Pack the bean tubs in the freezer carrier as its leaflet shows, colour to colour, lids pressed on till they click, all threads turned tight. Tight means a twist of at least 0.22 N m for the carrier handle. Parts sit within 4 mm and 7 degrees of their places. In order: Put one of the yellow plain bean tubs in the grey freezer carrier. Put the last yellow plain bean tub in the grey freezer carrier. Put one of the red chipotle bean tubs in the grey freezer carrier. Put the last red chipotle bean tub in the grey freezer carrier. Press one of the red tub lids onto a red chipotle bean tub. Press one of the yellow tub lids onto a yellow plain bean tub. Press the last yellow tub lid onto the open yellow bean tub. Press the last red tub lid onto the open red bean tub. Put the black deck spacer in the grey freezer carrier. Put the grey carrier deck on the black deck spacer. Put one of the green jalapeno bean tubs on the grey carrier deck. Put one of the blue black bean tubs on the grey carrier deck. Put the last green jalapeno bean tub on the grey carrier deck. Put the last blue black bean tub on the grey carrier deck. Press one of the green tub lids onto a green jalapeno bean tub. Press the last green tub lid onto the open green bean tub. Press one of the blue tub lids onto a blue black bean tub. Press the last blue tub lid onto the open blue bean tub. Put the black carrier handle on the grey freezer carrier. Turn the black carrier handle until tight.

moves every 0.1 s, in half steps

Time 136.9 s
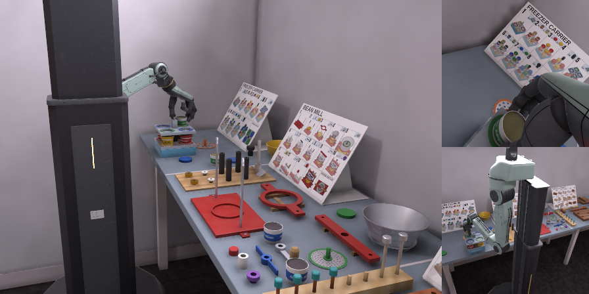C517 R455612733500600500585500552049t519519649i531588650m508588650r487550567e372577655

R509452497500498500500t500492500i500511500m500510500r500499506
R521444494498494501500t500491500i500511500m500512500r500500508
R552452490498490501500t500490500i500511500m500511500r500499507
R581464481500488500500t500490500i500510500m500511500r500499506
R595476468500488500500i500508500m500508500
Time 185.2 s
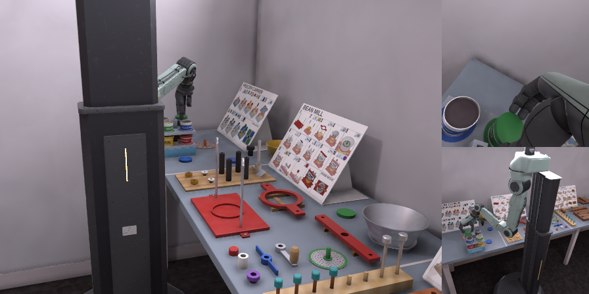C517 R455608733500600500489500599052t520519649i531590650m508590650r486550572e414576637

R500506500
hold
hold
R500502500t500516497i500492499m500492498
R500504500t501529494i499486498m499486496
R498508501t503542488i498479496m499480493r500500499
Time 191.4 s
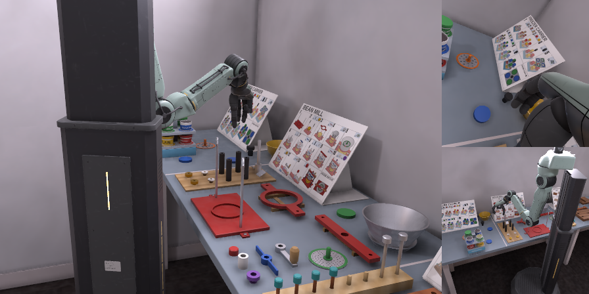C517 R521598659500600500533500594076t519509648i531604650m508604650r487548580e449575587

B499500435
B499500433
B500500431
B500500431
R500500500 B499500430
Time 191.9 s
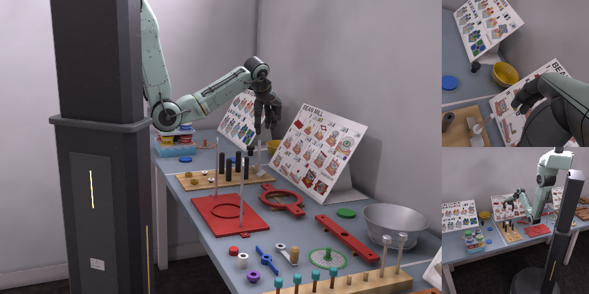C517 R544598632500600500556500583076t519509648i531604650m508604650r487548580e456575580

B499500430
B499500430
B499500430
B499500430
B500500431
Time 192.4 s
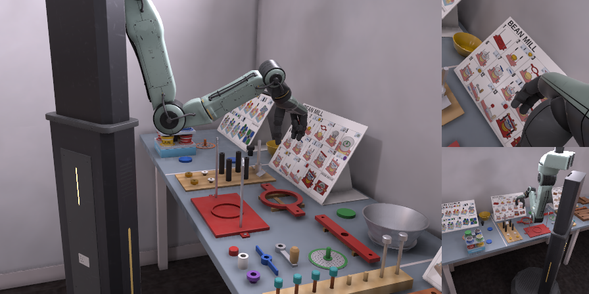C517 R560598598500600500576500565076t519509648i531604650m508604650r487548580e461575572

R500500500 B500500433
B499500435
B499500437
B499500439
B499500441
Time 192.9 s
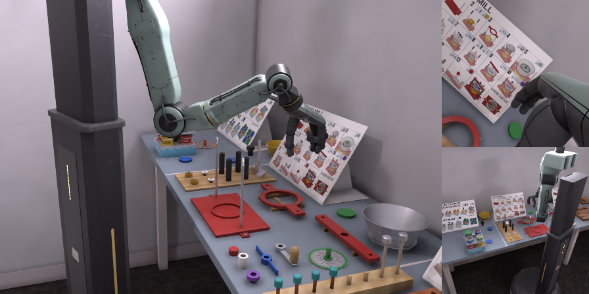C517 R566598564500600500590500544076t519509648i531604650m508604650r487548580e464575563

B499500444
B500500447
R501500502 B500500451
B500500454
B499500458
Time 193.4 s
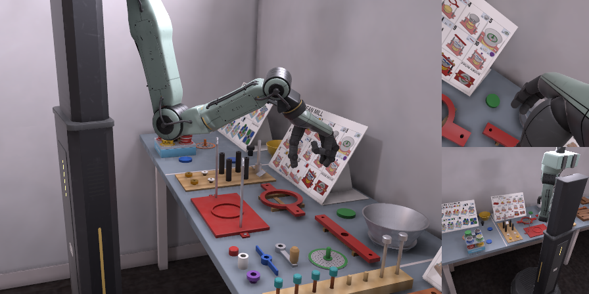C517 R566598537500600500597500525076t519509648i531604650m508604650r487548580e465575556

B499500462
B500500466
B500500470
R501500502 B500500474
B500500479
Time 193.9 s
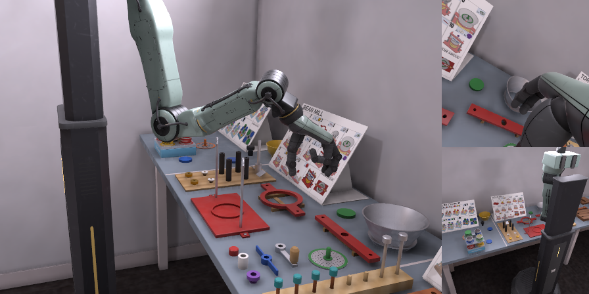C517 R562598519500600500599500513076t519509648i531604650m508604650r487548580e465575551

B500500484
R501500502 B499500489
B499500493
hold
hold
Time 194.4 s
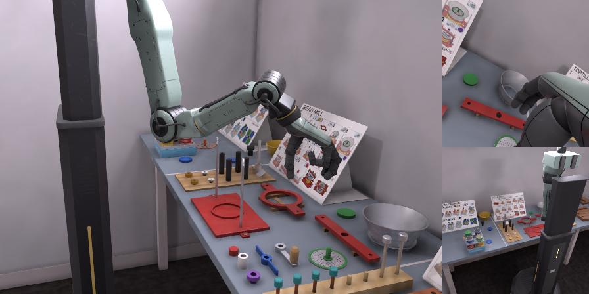C517 R560598514500600500600500509076t519509648i531604650m508604650r487548580e464575550

hold
R511510513
R524520525500498500500
R534530536500496500500
R544536544500494500500
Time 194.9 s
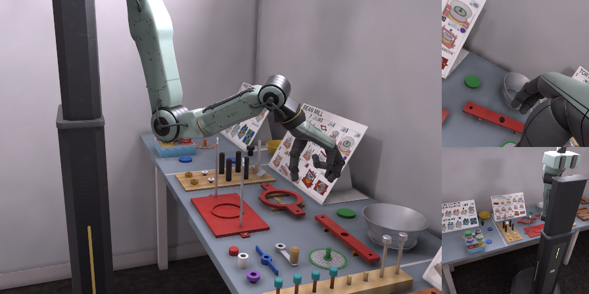C517 R565602519500600500599500511076t519509648i531604650m508604650r487548580e465575551

R551542552500494500500
R557546558499492498500
R559550562499492498500
R559550564501492497500
R561550563501492497500
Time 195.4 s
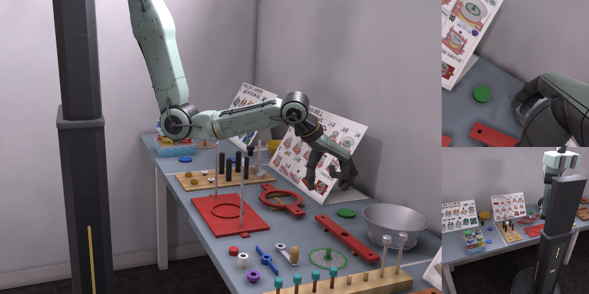C517 R580615535499600500598501518076t519509648i531604650m508604650r487548580e472573552

R560550561499492498500
R560550561499492498500
R559550562501492497500
R553546557501492497500
R548540551501494497500
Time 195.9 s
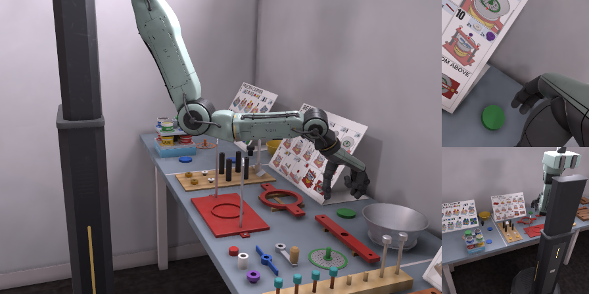C517 R596629552499600500597501525076t519509648i531604650m508604650r487548580e484570554

R540532541501496497500
R531524531
R517512517501498497500
R504504505
R498500501499500498500
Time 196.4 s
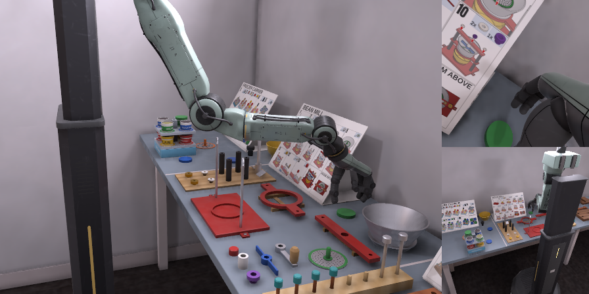C517 R603634559500600500596500528076t519509648i531604650m508604650r487548580e491567556

hold
hold
R500518500t500502500i500498500m500498500
R500534500t500501500i500499500m500499500
R500540500t500511500i499495500m500495499r500500499
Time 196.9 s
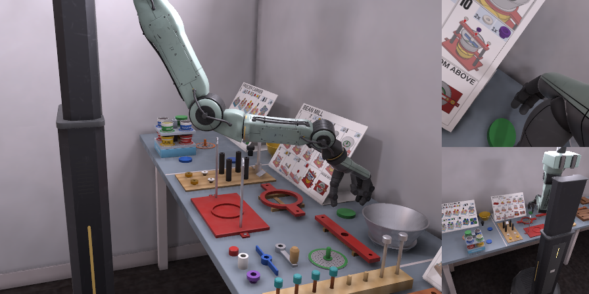C517 R603638559500600500596500528074t520510649i531603650m508603650r487548580e491567556

R500536500t500502500i500498500m500499500r500500501
R500530500t500504500i500497500m500498500r500500501
R500520500t500498500i500499500
R498510501
Rm500499500
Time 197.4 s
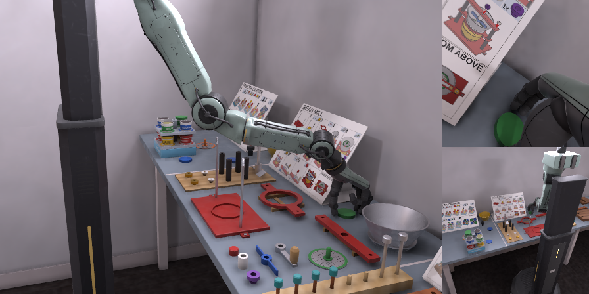C517 R603645559500600500596500528067t519514649i531599650m508600650r487548580e493566555

hold
R500500500
Rt500502500i500498500m500499500
R500502500t500505500i500495500m500495500
R500502500t500508500i500492500m500492500
Rt500511500i500490500m500490500
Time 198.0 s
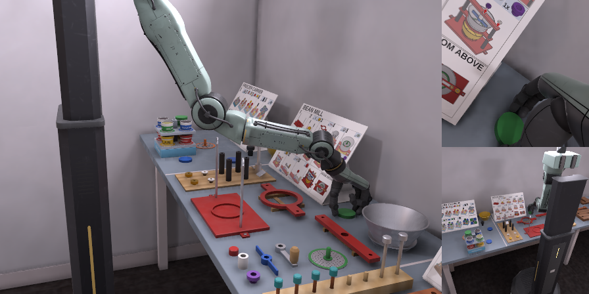C517 R603645559500600500596500528056t519518649i531593650m508593650r487548580e493566555

R500502500t500511500i500489500m500489500
Rt500499500i499500500m500501500
Rt500503499i499500499m500500499r500500498
Rt500504499r500500496
R500500500t501507500i500497500m500498500
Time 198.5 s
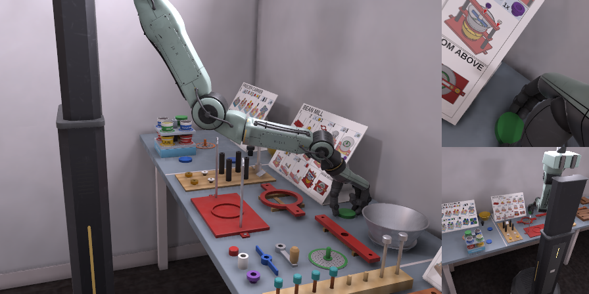C517 R603645559500600500596500528053t519519649i530591649m508591649r487548577e493566555

R500484500t501506500r500500496
R500466500m500497500r500500497
R495446504t500505499r500500497
R491432510r500501497
R477424523
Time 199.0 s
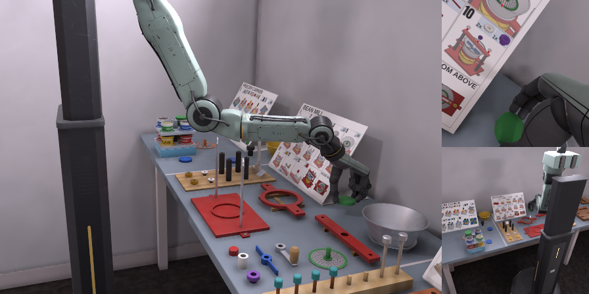C517 R601632560501600500596500528052t520520649i531591650m508591650r487549572e489568556

R460424538
R442438551
R431456563
R425472568
R423480570
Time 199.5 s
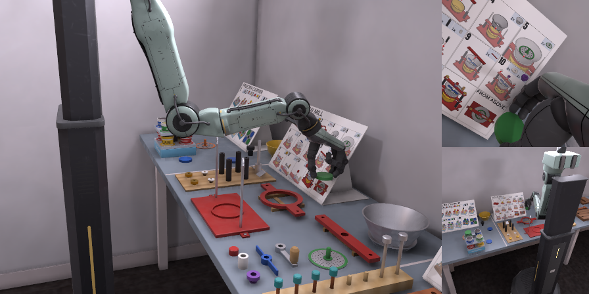C517 R584619576501600500596499527052t520520649i531591650m508591650r487549572e473574561

R421484571
R422486573
R422486573
R421484571
R421484571
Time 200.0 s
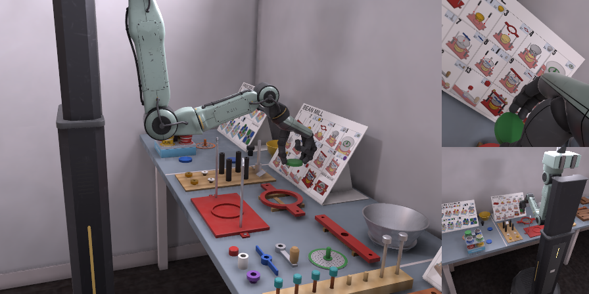C517 R563614595501600499596499527052t520520649i531591650m508591650r487549572e455577563

R423484570
R424484572
R422486573
R421486571
R423486570
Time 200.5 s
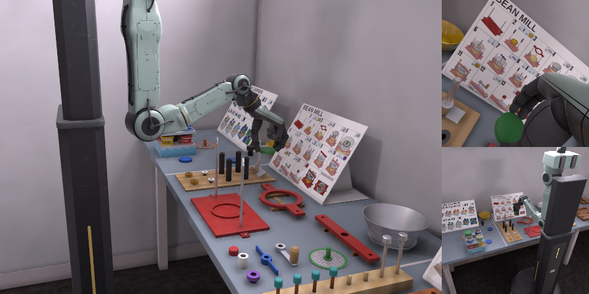C517 R541610615501600499596499527052t520520649i531591650m508591650r487549572e444577559

R422486573
R422486573
R423488570
R423488570
R422488573
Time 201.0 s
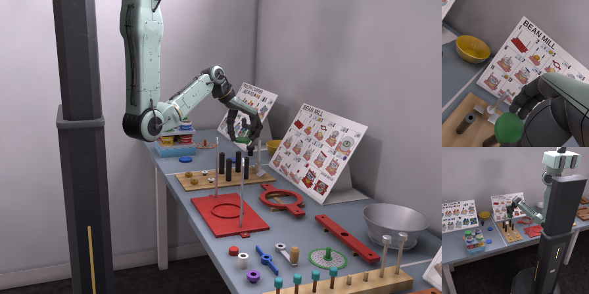C517 R520606634501600499596499527052t520520649i531591650m508591650r487549572e443577556

R421490575
R420490574
R422490573
R422492573
R422492573
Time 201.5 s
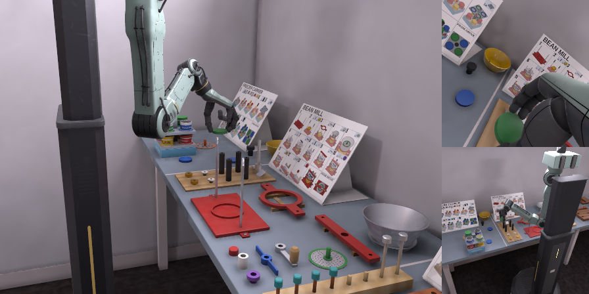C517 R498603654501600500596499527052t520520649i531591650m508591650r487549572e448577563

R420492574
R421492575
R422492573
R422492573
R422492573
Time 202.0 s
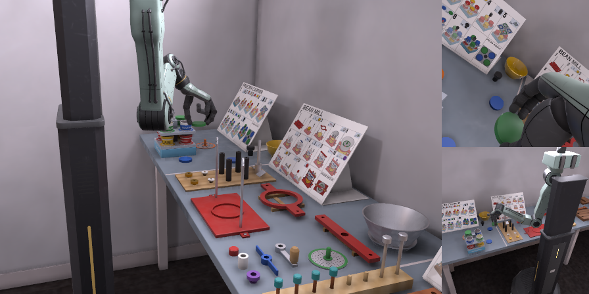C517 R476601674501600500596499527052t520520649i531591650m508591650r487549572e448575579

R424492572
R423492570
R421492571
R421492571
R425492570
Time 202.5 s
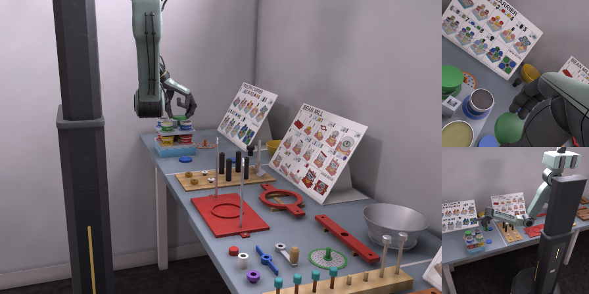C517 R455599694501600499596499527052t520520649i531591650m508591650r487549572e441569599

R433492562
R443494553
R457500539
R471504525
R487504511
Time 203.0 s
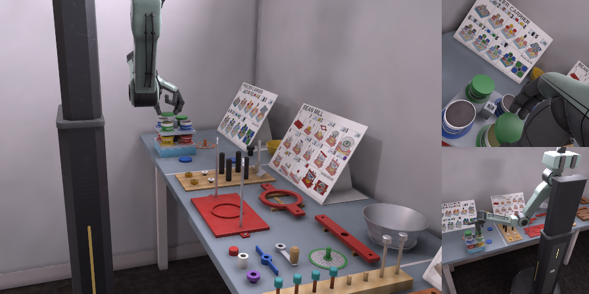C517 R442599705501600499596500528052t520520649i531591650m508591650r487549572e434563612

R497502503
hold
hold
R499514498
R499528498
R499532498
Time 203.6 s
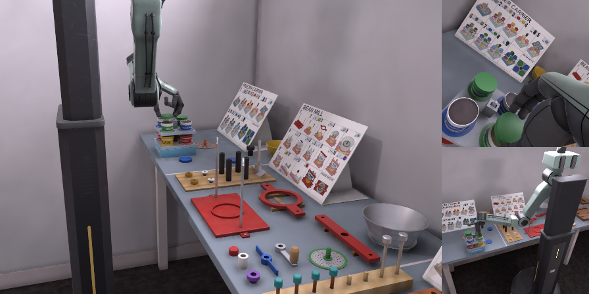C517 R442602705500600500596500528052t520520649i531591650m508591650r487549572e434563611

R499530498
R500520500
R500510500
R500506500503500501500
R500506500
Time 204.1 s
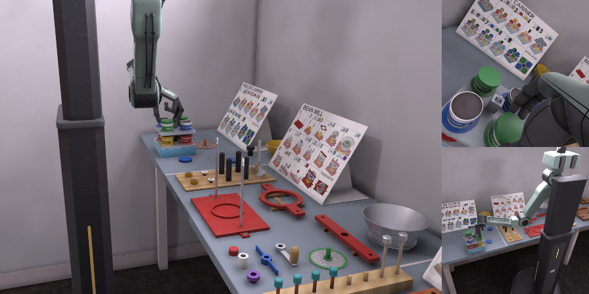C517 R442607705500600500596500528052t520520649i531591650m508591650r487549572e435564610

R502506499
R502508499
R500506500
hold
hold
R499502498t500514498i500493499m500493498
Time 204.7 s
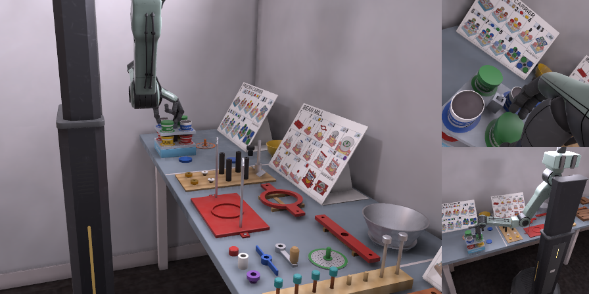C517 R442609705500600501596500528052t519520649i531591650m508591650r487549572e435564609

R500504500t501528495i499486498m500487496r500501500
R500508500t503540489i498479495m499481493r500501498
R500510500m499481494
R500514500t505541488i498479495m500479494r500501497
R501524497t505535489i498481496
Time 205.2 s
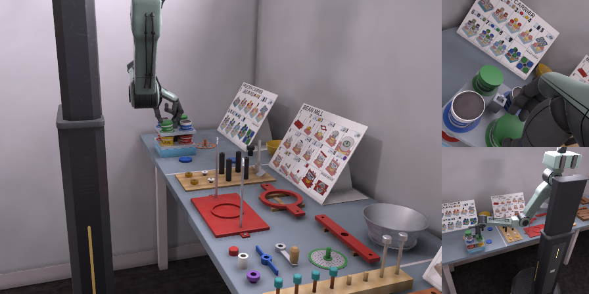C517 R442608705499600501596500528039t518528648i531585649m507586648r486551570e435564610

R501528497497500499500t505536488m500482495r500501498
R499532498
R499534498
hold
hold
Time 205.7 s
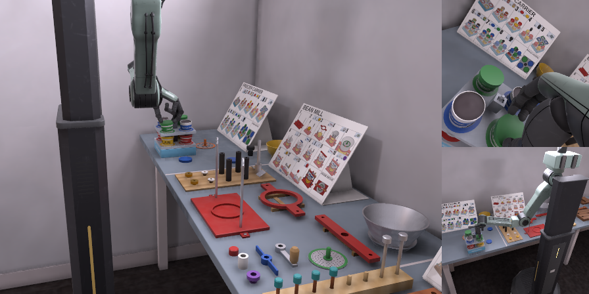C517 R442609705498600501596501528038t517528648i532585650m508586649r486552568e435563610

R499522496t503519496i498491498m500490498
R499512496t500500499i500499500m500499500
R499494496t500499500i500501500m500501500
R499478496
R499470498
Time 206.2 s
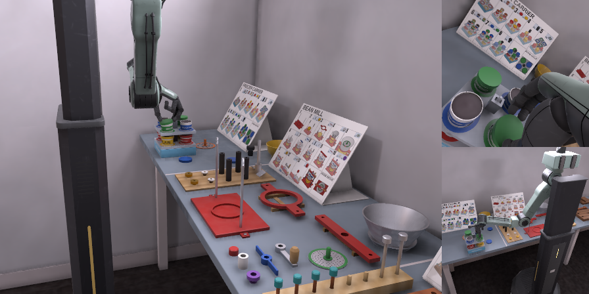C517 R442606705499600500596500528041t517527648i532586650m508587649r486552568e435564610

R501470497t503504500i499497500m500498500r500497511
R502482499t503512498i498493499m500495499r500497509
Rt502498501i499500500m501501501r500498510
Rm501501501
hold
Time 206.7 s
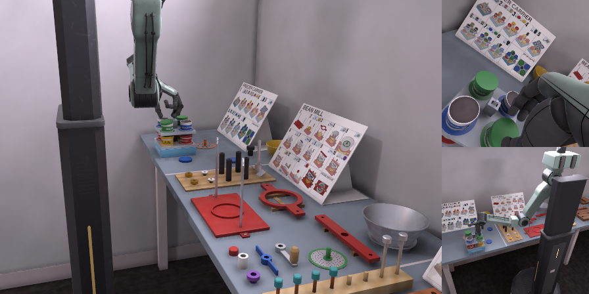C517 R442603705500600500596500528039t519527648i530585650m509587650r487548580e435563610

R500500500500498500500t500496500i500503500m500501500
R500498500499484498500t500494500i500506500m500505500
R499496498499470498500t500492500i500509500m500508500
R499494498499464498500t500490500i500510500m500510500
R499496498499464496500t500489500i500511500m500510500
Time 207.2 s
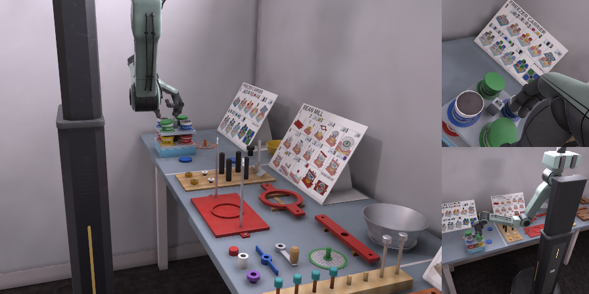C517 R442601705502600499587499549060t519517648i531596650m509596650r487548580e436566606

R497496499499464496500m500508500
R497496499499464498500t500495500
R497496499499464498500
R497496499499464498500
R497496499499464498500
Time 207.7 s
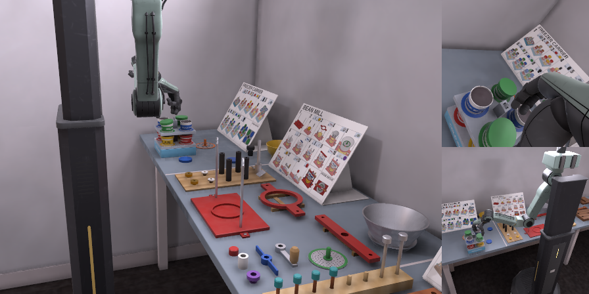C517 R441600705505600499565498576072t519510648i531602650m509602650r487548580e439569600

R499496498499464496500
R499496498499464496500
R497498497497464499500
R497496499497464499500
R499496498499466498500
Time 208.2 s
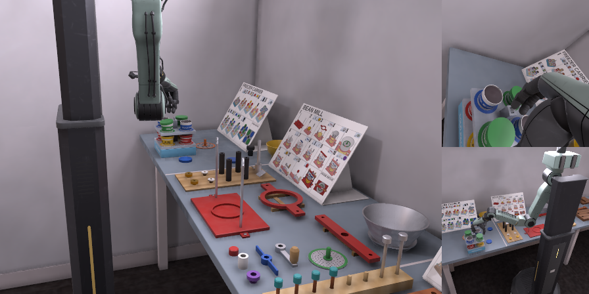C517 R441599704508600499535498594072t519510648i531602650m509602650r487548580e442571595

R499498498499466498500
R499498498499464498500
R500496500499464498500
R500496500499464498500
R499496498497464499500
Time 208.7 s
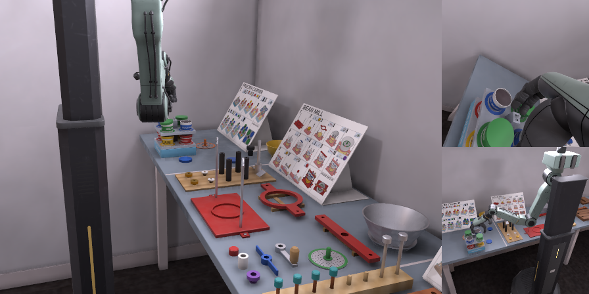C517 R440598704511599501501499600072t519510648i531602650m509602650r487548580e445572593

R499496498497464499500
R497496499499464498500
R499496498499466498500
R499496498499466498500
R499496498497464497500
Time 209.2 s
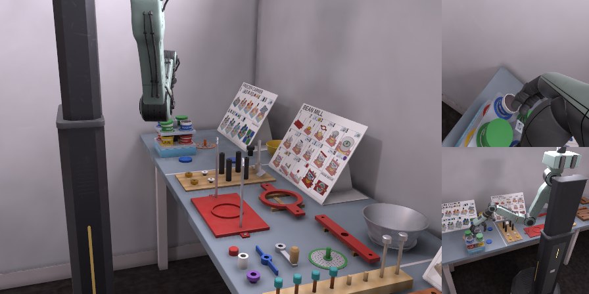C517 R440597704512599504471500596072t519510648i531602650m509602650r487548580e447571594

R497496499497464497500
R499496498497464499500
R499498498497464499500
R499496498499464498500
R497494499499464498500
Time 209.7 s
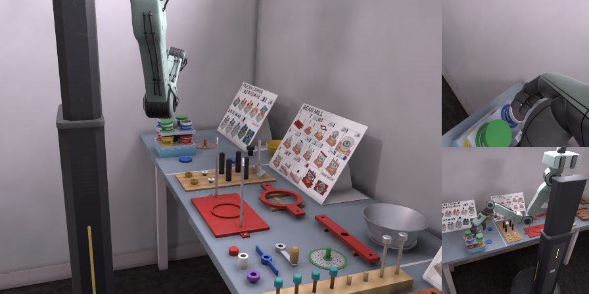C517 R440596703513599507436503577072t519510648i531602650m509602650r487548580e450570599

R497496499497464497500
R500498500497466497500
R499502498497466499500
R499504498497468499500
R499508498497472499500
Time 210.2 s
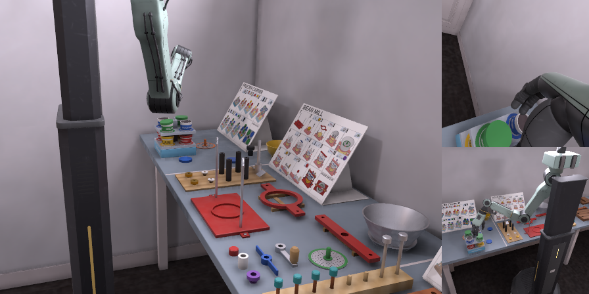C517 R439597703513599509415506553072t519510648i531602650m509602650r487548580e452567605

R500506500499484498500
hold
hold
hold
R502514499t500503500i500497500m500497500
R505530502t500508500i500496500r500500499
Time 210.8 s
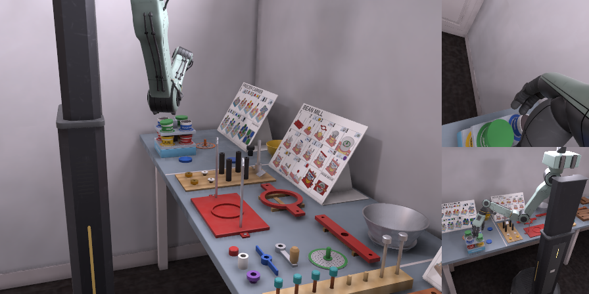C517 R440599703513599510413507549070t519512648i531600650m509601650r487548580e452566606

R505538502t500502500i500498500m500499500r500501500
R503540503m500499500r500501500
R503534503500498500500r500500501
R503524503r500499500
R501512502
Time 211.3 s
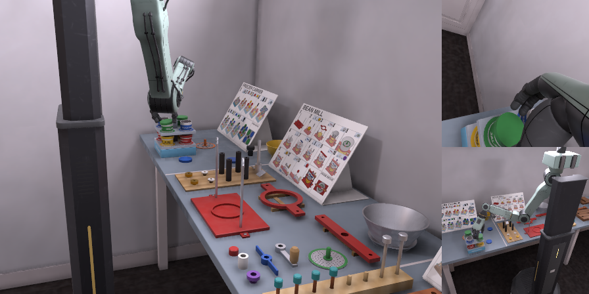C517 R441608704513599509413507548067t519513648i531599650m509599650r487548580e453567605

R500504500
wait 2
Rt500502500i500498500m500498500
Rt500506500i500495500m500495500
Rt500509500i500491500m500492500
Rt500511500i500490500m500490500
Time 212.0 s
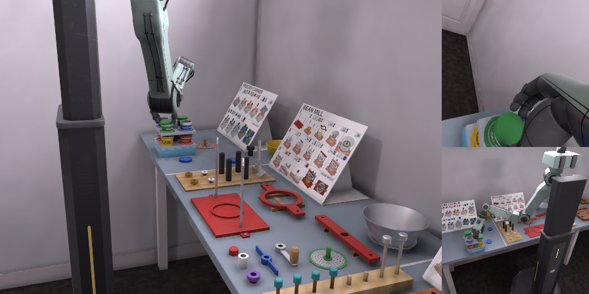C517 R441608704513599510413507548057t519518649i531594650m509595650r487548580e452567605

Rt500501500i500489500m500489500
Rt501500500i500501500m499500500
Rt501505499i500501499m500501499r500501498
Rr500500496
Rt500508500i500498500m500498500
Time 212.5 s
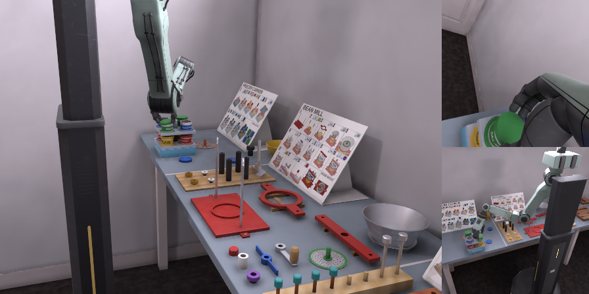C517 R441608704513599510413507548053t520519648i531592649m508592650r487549578e452567605

Rt500505500m500497500r500500496
Ri499496500r500500497
Rm500497499r500501497
Rr500501498
hold
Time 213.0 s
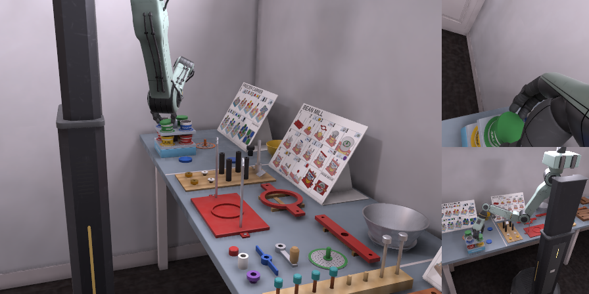C517 R441608704513599510413507548053t519519649i531591650m508591650r487549572e452567605

R500498500
R500490500497500503500
R503482501495500508500
R506474504491500512500
R506468504488500515500
